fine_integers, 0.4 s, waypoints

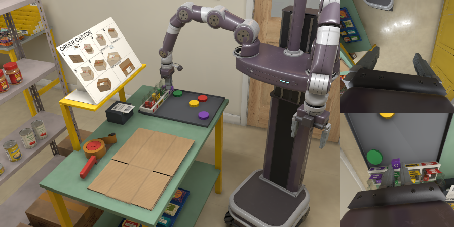R 190 -624 116, 0 2 -100, 92 39 0, 20. L 399 302 304, 0 0 -100, 0 100 0, 94. Base. Camera 1380 639 1080, -57 -61 -56, -69 72 -8
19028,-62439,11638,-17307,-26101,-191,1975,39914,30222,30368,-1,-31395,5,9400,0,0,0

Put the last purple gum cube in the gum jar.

16427,-68247,13144,-5225,-30889,-175,0,39928,30222,30363,-1,-31405,11,9400,1,0,1
